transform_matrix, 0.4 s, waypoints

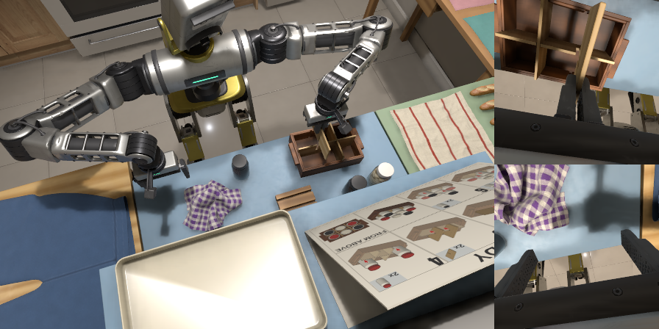R 327 -188 981, 0 0 -100, 0 -100 0, 110. L 299 295 972, 0 0 -100, -3 -100 0, 5. Base. Camera 713 -22 1849, -38 7 -92, 28 96 -4
right matrix: 1.000 -0.001 0.000 0.327 -0.001 -1.000 0.001 -0.188 0.000 -0.001 -1.000 0.981; gripper: 0.110
left matrix: 0.999 -0.034 0.001 0.299 -0.034 -0.999 -0.001 0.295 0.001 0.000 -1.000 0.972; gripper: 0.005
base: 0.000 0.000 0.000

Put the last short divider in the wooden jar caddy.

left matrix: 0.999 -0.050 -0.002 0.296 -0.050 -0.999 0.000 0.298 -0.002 0.000 -1.000 0.960; gripper: 0.000
